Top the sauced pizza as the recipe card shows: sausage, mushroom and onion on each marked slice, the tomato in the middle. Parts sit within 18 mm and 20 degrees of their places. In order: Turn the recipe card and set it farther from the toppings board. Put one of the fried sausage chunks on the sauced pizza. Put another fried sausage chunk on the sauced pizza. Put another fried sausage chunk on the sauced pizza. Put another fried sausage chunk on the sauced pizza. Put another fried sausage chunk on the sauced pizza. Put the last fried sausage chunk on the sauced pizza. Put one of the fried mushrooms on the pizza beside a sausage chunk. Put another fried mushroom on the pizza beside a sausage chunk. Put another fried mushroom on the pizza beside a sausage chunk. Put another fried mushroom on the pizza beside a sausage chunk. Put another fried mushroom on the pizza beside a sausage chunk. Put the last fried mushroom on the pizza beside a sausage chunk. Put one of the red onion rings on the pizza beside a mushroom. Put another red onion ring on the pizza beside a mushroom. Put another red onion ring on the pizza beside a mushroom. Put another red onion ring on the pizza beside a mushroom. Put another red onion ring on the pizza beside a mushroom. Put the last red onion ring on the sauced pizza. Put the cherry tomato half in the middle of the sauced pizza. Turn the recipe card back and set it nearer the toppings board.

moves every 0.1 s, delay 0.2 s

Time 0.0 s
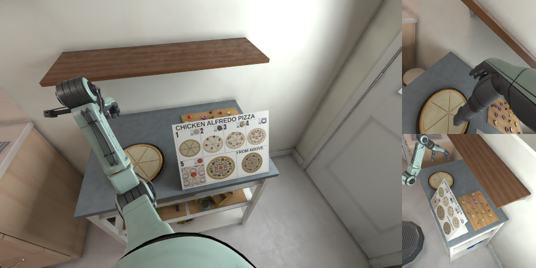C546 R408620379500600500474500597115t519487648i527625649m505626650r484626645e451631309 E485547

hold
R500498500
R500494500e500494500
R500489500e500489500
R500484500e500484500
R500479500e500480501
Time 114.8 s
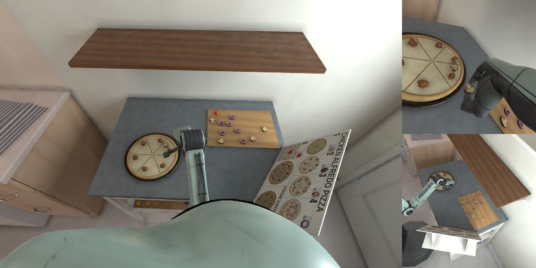C553 R475677363501600500465500594011t522534628i523576630m508553580r487550572e502663263 E526554

R482518491
R492520496500499501500
R498517499
R500511500
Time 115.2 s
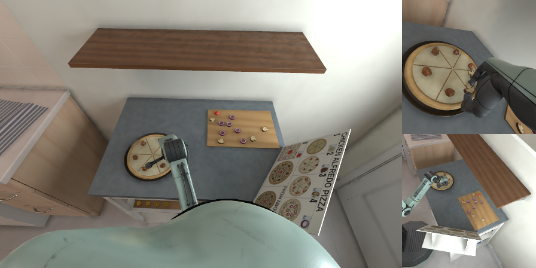C553 R462682356500600500464500593011t522534628i523576630m508553580r487550572e502664257 E526554

R501506500500500500500i500499500
R500503500t500499500i500501500
hold
Rt500498500i500501500
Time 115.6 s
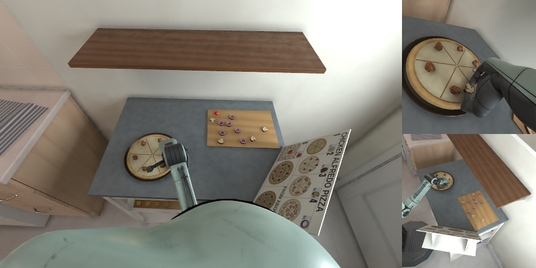C553 R461688356500600500463500593011t522534628i523576630m508553580r487550572e502664255 E526554

Ri500501500
Rt500497500i500503500
Rt500498500
R500499500t500499500m500499504r500499504
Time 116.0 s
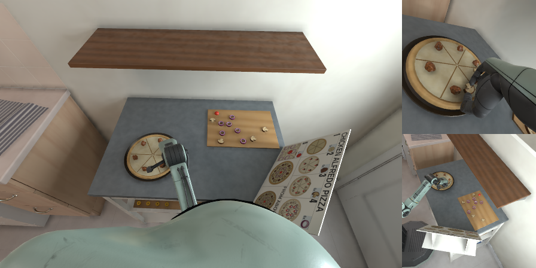C553 R461688356500600500463500593014t522533628i523578630m508553580r487550572e502664255 E526554

R500496500m500500507r500499506
R501491500m500500507r500499506
R502484501r500500504
R505479502t500499500i499502500m499500503
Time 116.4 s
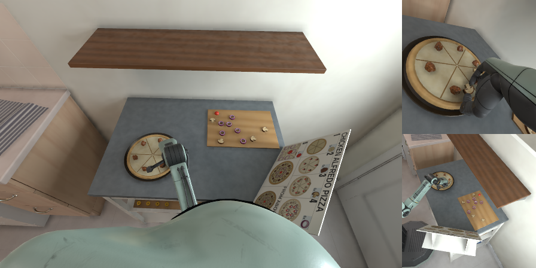C553 R461688356500600500463500593017t522531628i523581630m508552584r487549575e502664255 E526554

R517480507500499500500t500498500i499503500
R531485512500498500500m500500501r500500501
R541490516500498500500
R546495517499498500500
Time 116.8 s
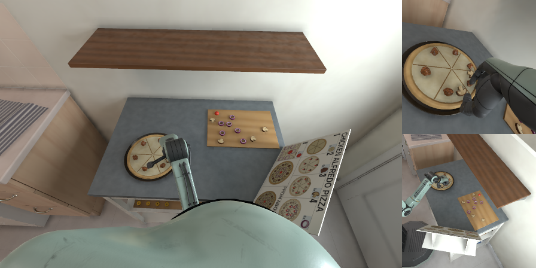C553 R465680357500600500462500593018t522530628i523582631m508552589r487549579e502664259 E526554

R547498518499497500500
R546500518500497499500
R546500519500498499500
R547500518500498499500
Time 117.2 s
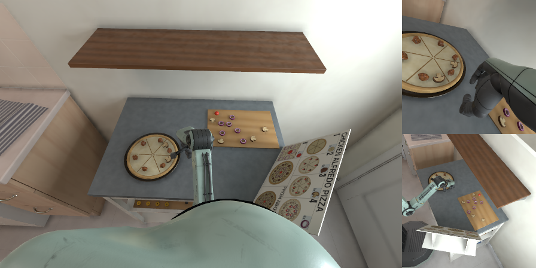C553 R484677364499600499459500591020t522529628i523584631m508553589r487549580e504663265 E526554

R547500518500498499500
R546500518500498499500
R543501517500498500500
R539502515500498500500
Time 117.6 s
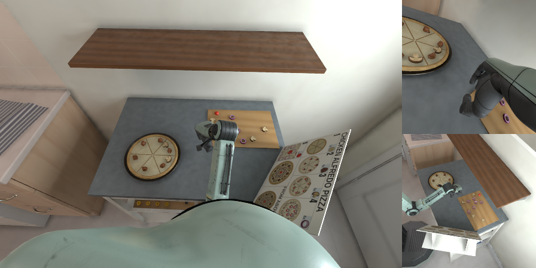C553 R505677373500600500455500589020t522529628i523584631m508553589r487549580e510661274 E526554

R533503512
R525504509501499499500
R516505506
R508506503
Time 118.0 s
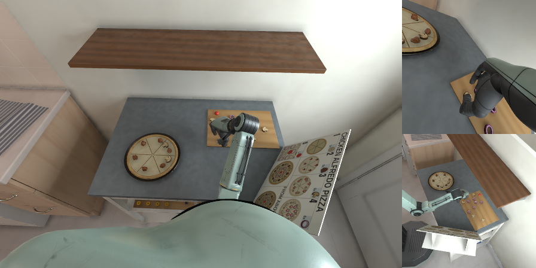C553 R522678379499600499452500588020t522529628i523584631m508553589r487549580e517658282 E526554

R503503502
hold
R500500500
hold
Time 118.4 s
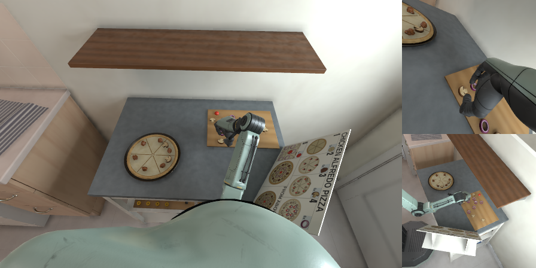C553 R527680381500600500452500588020t522529628i523584631m508553589r487549580e519657284 E526554

R500501500
R498509502501500501500
R497518503503500502500
R498520502
R500518501
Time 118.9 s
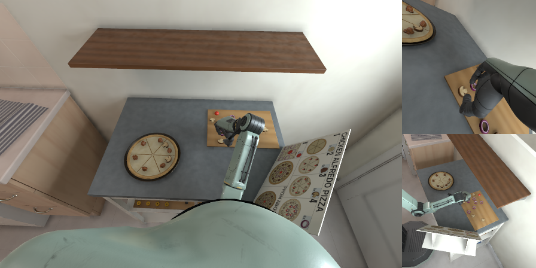C553 R527680382500600500452499588020t522529628i523584631m508553589r487549580e518657283 E526554

R500513501
R500509500
hold
hold
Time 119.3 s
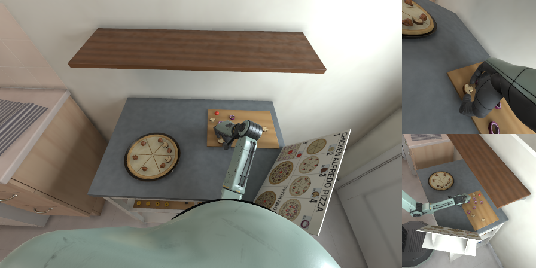C553 R526689383498600502452497588020t522529628i523584631m508553589r487549580e517658280 E526554

Rt500501500i500498500
R500501500t500505500i501495500
hold
Ri500495500
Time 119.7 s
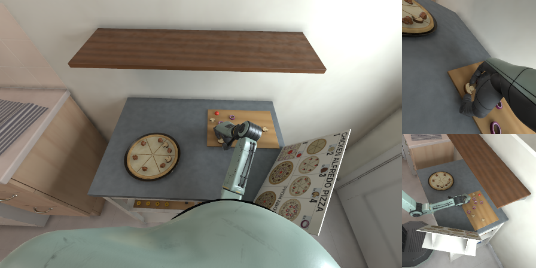C553 R526690383498600503452497588019t522529628i523582630m508553589r487549580e517659280 E526554

Ri500495500
Rt500500501i500498500
Rt500499500m500500499r500500499
Rt500500499i500499499m500500496r500500496
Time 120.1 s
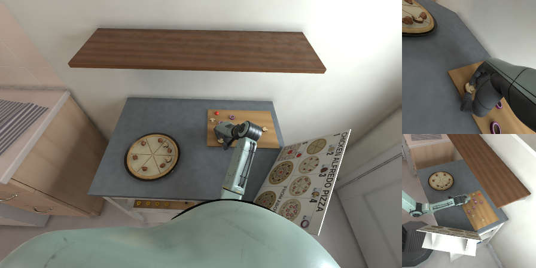C553 R526690383498600503452497588013t522533629i523577631m508553589r487549580e517659280 E526554

Rt500502499i500496499
R500498500m500500496r500500496
R500493500m500500496r500500497
R500487500m500500496r500500497
R500483500m500500497r500501497
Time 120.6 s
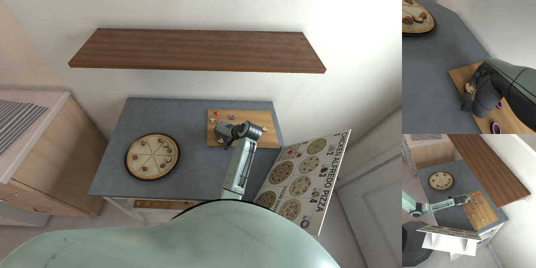C553 R526690383498600503452497588012t522534628i523577631m508553585r487549576e517658280 E526554

R500482500m500500498
R500484501
R500491500
R500497500
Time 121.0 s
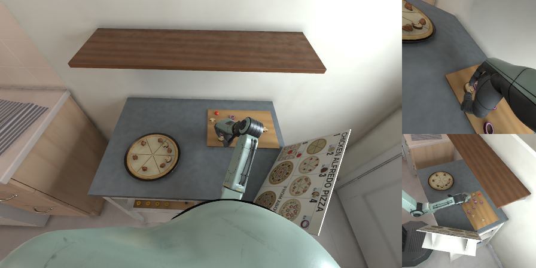C553 R526683383498600503452497588011t522534628i523577631m508553581r487550572e518658282 E526554

hold
hold
R497497499498499499500
R494493498497498498500
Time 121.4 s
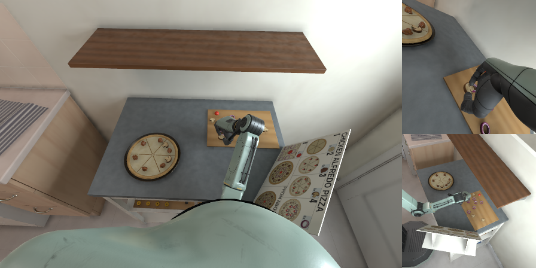C553 R526681383498600503452497588011t522534628i523577631m508553581r487550572e518657283 E526554

R487492495498497499500
R479493490499496500500
R470495485500495500500
R464496481500493500500
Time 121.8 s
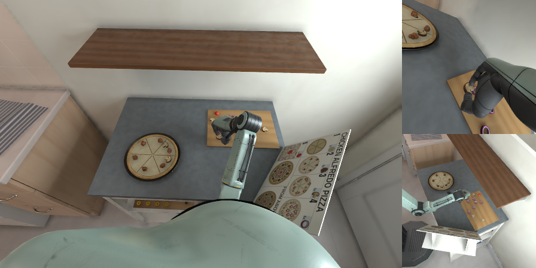C553 R522678381500600500449500586011t522534628i523577631m508553581r487550572e517657284 E526554

R458498479500492500500
R455500478499491500500
R455500478499491501500
R455499478500491501500
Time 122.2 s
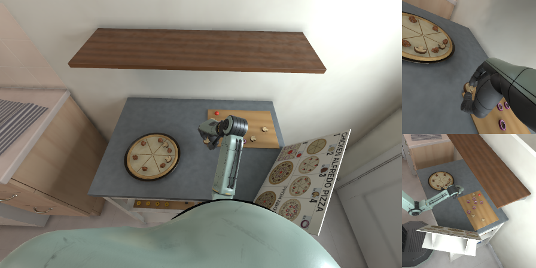C553 R508677374500600500441500581011t522534628i523576631m508553581r487550572e512660278 E526554

R454500477500491501500
R455500478499491501500
R455500478499491501500
R455501478500491501500
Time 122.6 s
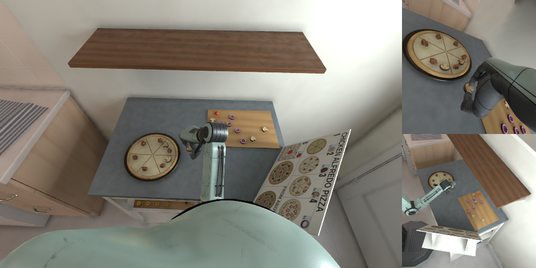C553 R485677362501600500430500571011t522534628i523576631m508553581r487550572e507662271 E526554

R455501478500491501500
R455501477500491501500
R456502479500492501500
R459505481499493501500
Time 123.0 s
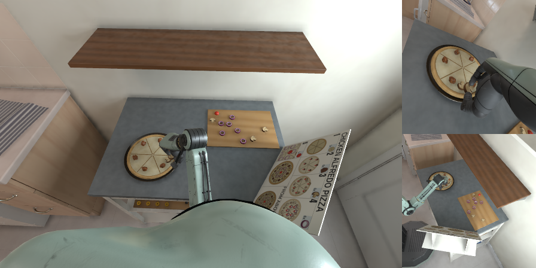C553 R465677352501600500420500561011t522534628i523576631m508553581r487550572e503663265 E526554

R466510484499494501500
R475514487500495501500
R486517493500497501500
R495518498
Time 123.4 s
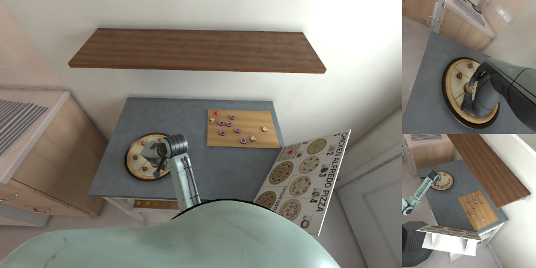C553 R448680344501600500415501552011t522534628i523576631m508553581r487550572e500663262 E526554

R500515500
R501510500t500501500
R501505500t500501500i500499500
R500502501t500499500i500501500
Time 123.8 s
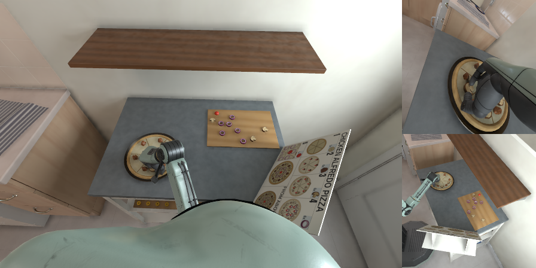C553 R446687343500600499414501551011t522534628i523576631m508553581r487550572e501664258 E526554

R500501501
Rt500498500i500501500
Ri500501500
Rt500497500i500503500
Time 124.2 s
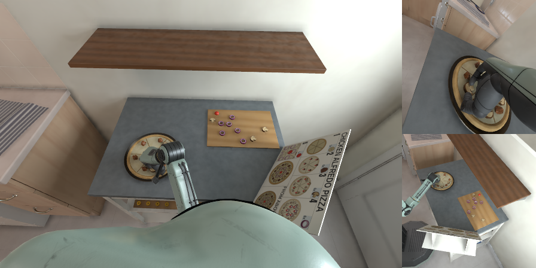C553 R446688343500600500414500551013t522534628i523578631m508553581r487550572e501664258 E526554

Rt500498500i499504500m500500502r500500502
Rt500499500m500500505r500499505
R500495500t500501500i500501499m500500507r500499506
R501489500m500500506r500499505
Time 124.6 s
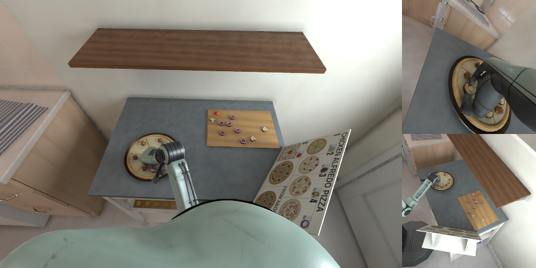C553 R446688343500600500414500551017t522531628i523581631m508553582r487550573e501664258 E526554

R503481501
R509477504500501500500t500498500i500502500m500500502r500500502
R524480510500504500500t500497500
R538487515500507500500
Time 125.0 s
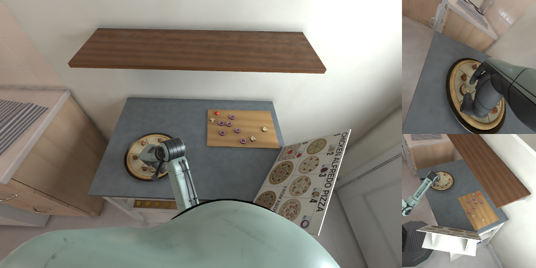C553 R447682344500600500414500551016t522532628i523581630m508552589r487548579e501664260 E526554

R546493519500508500500
R549497520499509499500
R550499521499509499500
R550501521500509499500
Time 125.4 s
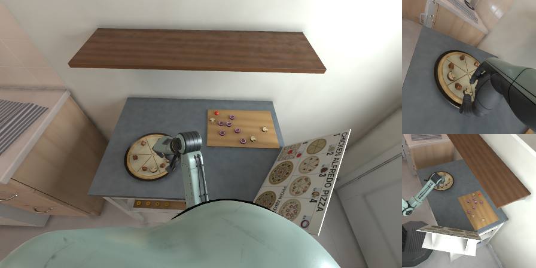C553 R464677351499600500420499560020t522529628i523583630m508552589r487549579e502663263 E526554

R551501521500509499500
R551500520500510499500
R551500520500510499500
R550500521500509499500
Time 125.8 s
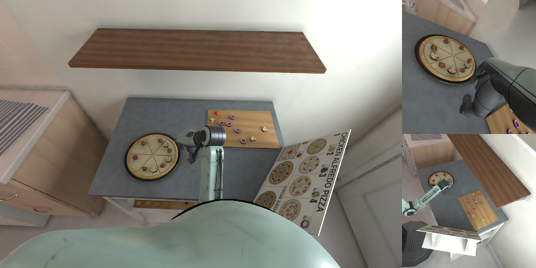C553 R486677360499600499429500570020t522529628i523583630m508552589r487549579e506663267 E526554

R550501521500509499500
R550501521501509499500
R551500521501509499500
R551500521500509499500
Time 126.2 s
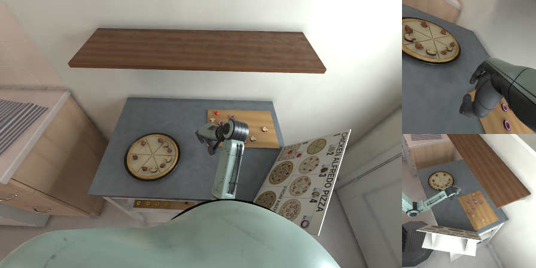C553 R509677369499600499440500580020t522529628i523583630m508552589r487549579e512661274 E526554

R550500521500509499500
R550500521500510499500
R551500521500510498500
R550500520501509498500
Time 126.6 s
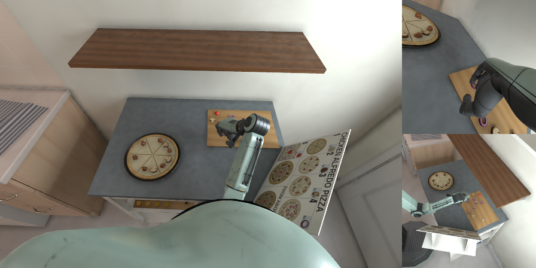C553 R531677378499600499451500587020t522529628i523583630m508552589r487549579e519657282 E526554

R550500520501509499500
R550500521500509499500
R550500521500509499500
R550500521501509499500
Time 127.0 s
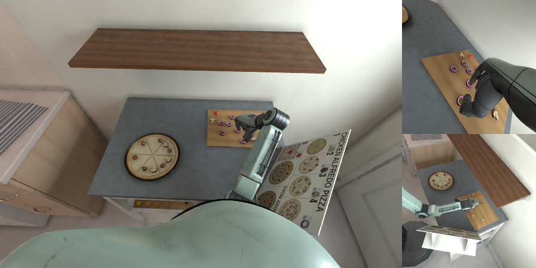C553 R553677387499600499464500593020t522529628i523583630m508552589r487549579e529652290 E526554

R548500520501509499500
R545501518501509499500
R537503516501507499500
R529505513501506499500
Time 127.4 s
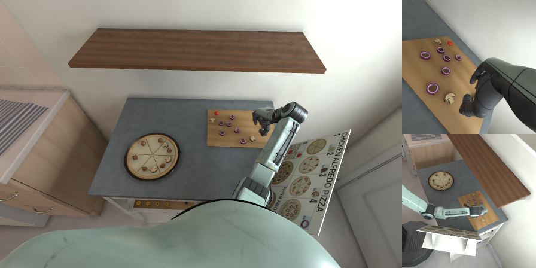C553 R575677396499600499477501597020t522529628i523583630m508552589r487549579e540644299 E526554

R519506508501504499500
R510506504501502499500
R504503502
R500501501
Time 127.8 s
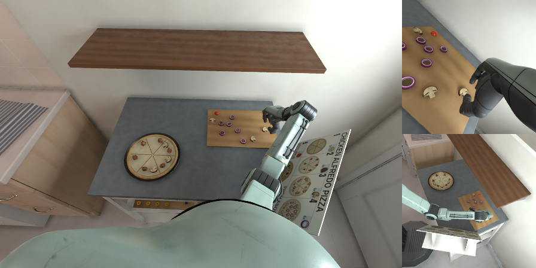C553 R587679400499600500484500599020t522529628i523583630m508552589r487549579e546637303 E526554

hold
hold
R500509503502500500500
R499518506503500500500
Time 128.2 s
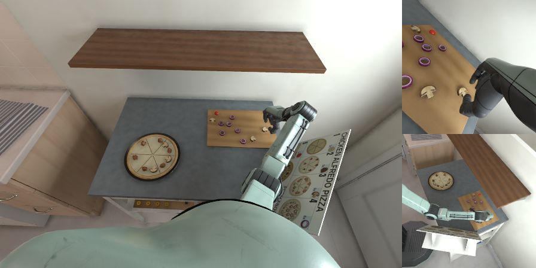C553 R587680401500600500484500599020t522529628i523583630m508552589r487549579e547637303 E526554

R499522504
R499519502501500500500
R500513500
R500508500
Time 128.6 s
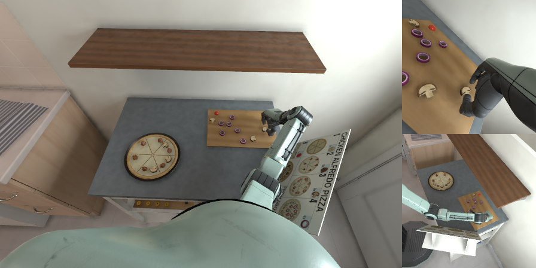C553 R587687402499600502484498599020t522529628i523583630m508552589r487549579e546637303 E526554

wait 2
R500501500t500501500i500499500
Rt500505500i500495500
hold
Ri500495500
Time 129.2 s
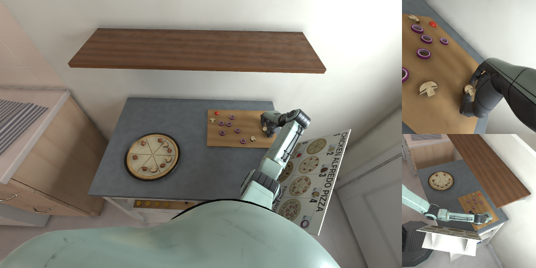C553 R587690403500600503484497599020t522529628i523583630m508552589r487549579e546638303 E526554

Ri500496500
Rt500497500i500500501
Rt500499500i500499500m500500499r500500499
Rt500501499i500499499m500500496r500500496
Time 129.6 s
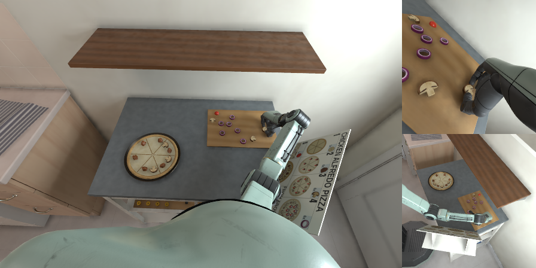C553 R587690403500600503484497599013t522533628i523578630m508552589r487549579e546638303 E526554

Ri500497499
R500498500t500502500m500500496r500500496
R500493500m500500496r500500497
R500487500t500502500m500500496r500501497
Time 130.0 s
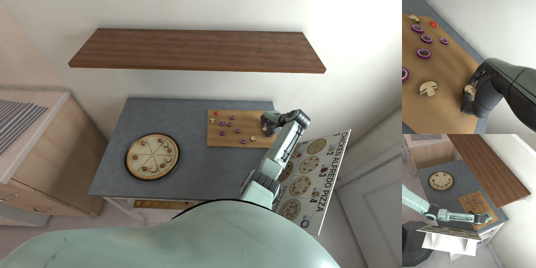C553 R587690403500600503484497599013t522533628i523577630m508553586r487549576e546638303 E526554

R500483500t500503499i500497499m500500497r500501497
R500482500m500500498r500501498
R500484500
R500491501
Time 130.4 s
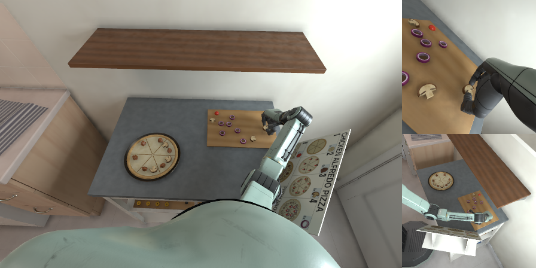C553 R587685402500600503484497599012t522534629i523577630m508553581r487549572e546638303 E526554

R500497501
hold
hold
R497496499498500500500
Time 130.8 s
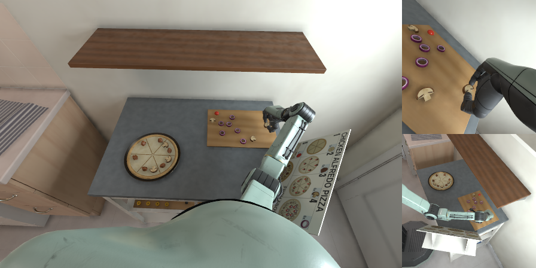C553 R587681403500600503484497599012t522534629i523577630m508553581r487550571e546637303 E526554

R493493499497501500500
R484492499498502500500
R475493497499504500500
R465494495499506500500
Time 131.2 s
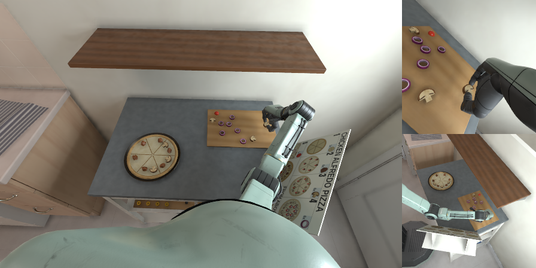C553 R586679403500600501485499599012t522534629i523577630m508553581r487550571e546637304 E526554

R457497493499507500500
R452499493500507500500
R449500493500507500500
R448500493500508500500
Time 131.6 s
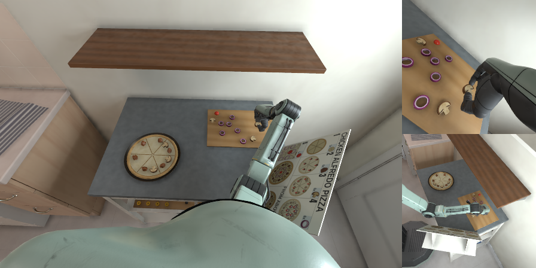C553 R571677400500600500493500600012t522534629i523577630m508553580r487550571e536644300 E526554

R448500493499508500500
R449500493499508500500
R449500494500508501500
R448501493500507501500
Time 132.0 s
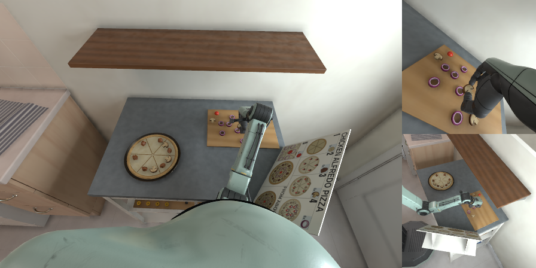C553 R548677397500600500506500600012t522534629i523577630m508553580r487550571e522652293 E526554

R448500493499507500500
R449500493499508500500
R449500493500508500500
R448500493500508500500
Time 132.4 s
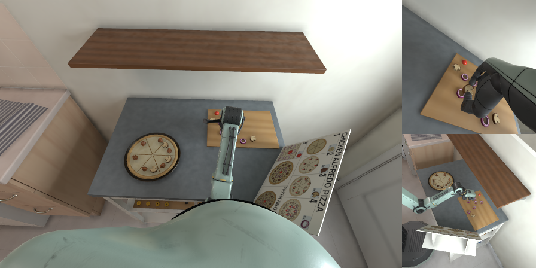C553 R525677394500600500518500598012t522534629i523576630m508553580r487550571e512656287 E526554

R448500493500508501500
R449501493499507501500
R449500493499507500500
R448500493500508500500
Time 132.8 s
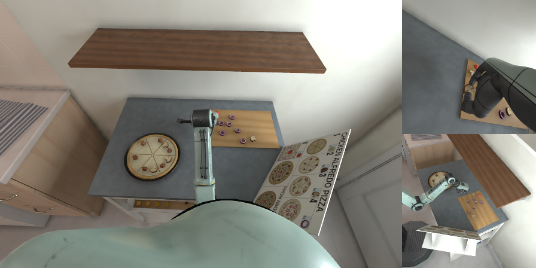C553 R502677391500600500531500595012t522534629i523576630m508553580r487550571e503658284 E526554

R448500493500508500500
R449500493499508500500
R448500493499508501500
R448500493500507501500
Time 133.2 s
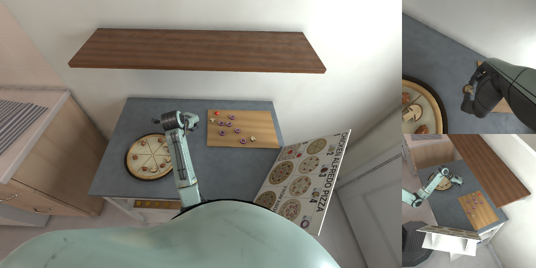C553 R479677388501600500542499591012t522534629i523576630m508553581r487550571e493657284 E526554

R449500493500507500500
R451502493500508500500
R453505493499507500500
R460509494499506501500
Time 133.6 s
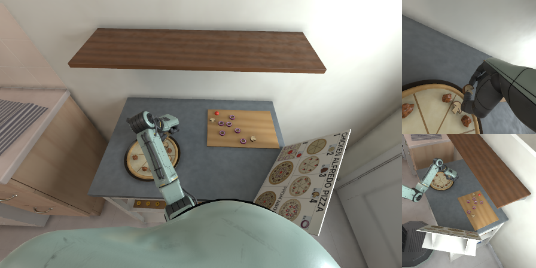C553 R456677384500600500553500585012t522534629i523576630m508553580r487550571e482654287 E526554

R470513496500505501500
R483518498
R494519499
R500515499
